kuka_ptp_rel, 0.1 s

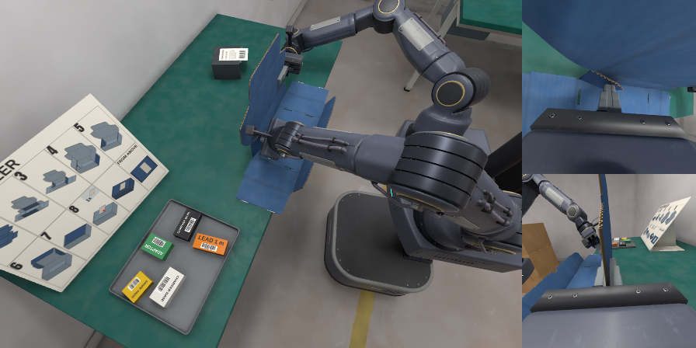R joints 46 65 43 61 31 80 -113, 596 -223 136, 14 99 0, 99 -14 0, 3. L joints -5 48 13 90 -7 15 10, 603 -19 65, 42 -51 -75, -17 -85 49, 0. Torso joints 444. Base. Camera 504 473 711, 11 -49 -87, -98 -20 -1

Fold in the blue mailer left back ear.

R: PTP_REL {A1 0.03, A2 0.02, A3 0.00, A4 -0.03, A5 0.00, A6 0.05, A7 -0.01}
R: GRIP(0.0)
L: PTP_REL {A1 5.24, A2 -0.75, A3 3.72, A4 0.57, A5 0.99, A6 4.59, A7 -3.67}
L: GRIP(0.3)
